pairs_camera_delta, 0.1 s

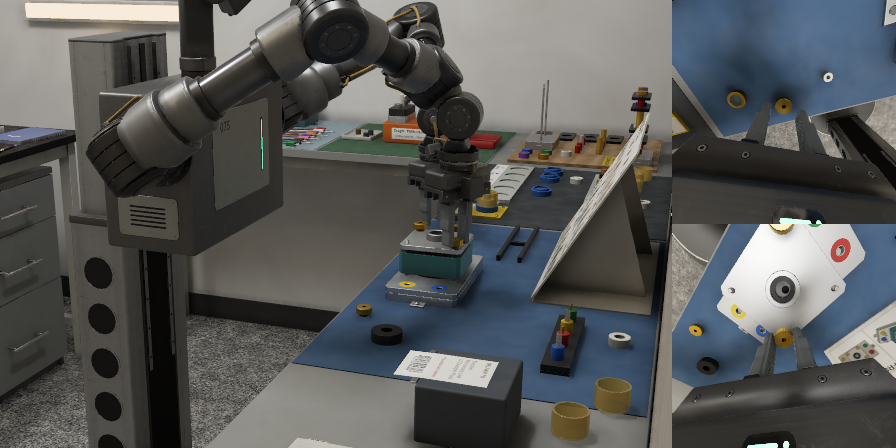R 203 23 1607, 0 96 27, 80 -16 58, 25. L 201 -14 1942, 0 96 27, -76 18 -62, 35. Base. Camera 566, 0 -96 -28

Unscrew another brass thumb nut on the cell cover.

R: position x=+0 y=-1 z=-1 rotation rx=+0.0 ry=-12.2 rz=-3.5 grip=-4 | L: position x=+0 y=+0 z=+0 | base forward=+0 left=+0 turn_left=+0.0
